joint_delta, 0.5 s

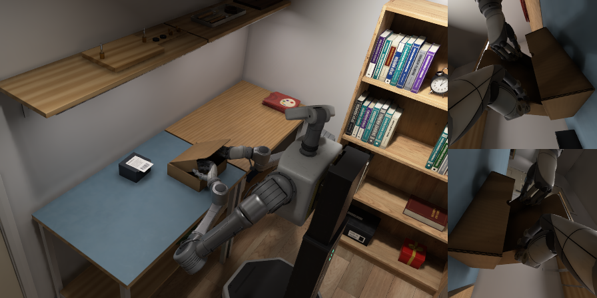R joints 14 51 -53 126 -54 -33 26, 547 -133 901, 97 -7 -21, 13 94 32, 0, tips 16 37 134, 24 53 134, 6 55 135, -11 58 131. L joints 26 44 -67 126 -48 -45 16, 543 52 899, 98 4 -21, -9 96 -25, 1, tips 16 -36 134, 24 -53 134, 6 -53 136, -11 -57 131. Torso joints 648. Base. Camera -305 1283 2161, 40 -69 -60, -82 -56 10

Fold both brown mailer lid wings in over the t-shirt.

R478484519481451526521501t500507498i499499500m500499499r500500500 L482493508481456520518499t500494498m499504497r500501500 B500500500
